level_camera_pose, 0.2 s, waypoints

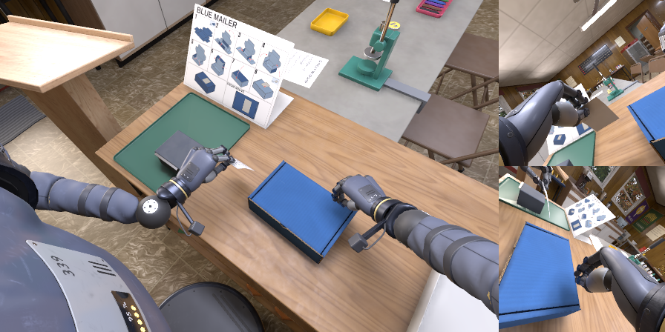R 206 656 301, -11 96 25, -38 -28 88, 0, tips 16 44 124, 24 53 125, 6 51 125, -10 41 60, -21 41 55. L -85 607 393, 48 64 59, -41 76 -50, 0, tips 20 -46 123, 28 -55 125, 7 -53 124, -10 -43 55, -22 -42 51. Base. Camera 794, -4 85 53, 100 4 0
R551664325489596525462472588000t500500500i500500500m500500500r500500500l500500500 L479652348548564559459576450000t500500500i500500500m500500500r500500500l500500500 B500500500

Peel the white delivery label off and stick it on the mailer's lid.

Rt500504498i499499500m500497499 L491652343547564560461577449000t497478488i493516493m499511493l501501501
